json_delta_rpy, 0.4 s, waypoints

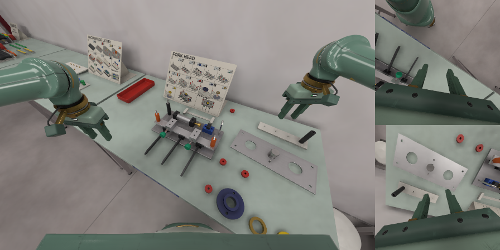R 474 -381 221, -1 1 -100, -1 100 1, 40. L 388 300 204, -1 0 -100, 15 99 0, 46. Base. Head 0 49. Camera 133 0 553, 66 0 -75, 0 -100 0

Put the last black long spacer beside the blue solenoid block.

{"right": {"position": {"x": 15.2, "y": -148.6, "z": -12.0}, "rotation": {"roll": -0.5, "pitch": -0.5, "yaw": 0.0}}, "left": {"position": {"x": 0.1, "y": 0.0, "z": 0.0}}, "base": {"forward": -0.1, "left": -0.1, "turn_left": 0.0}}
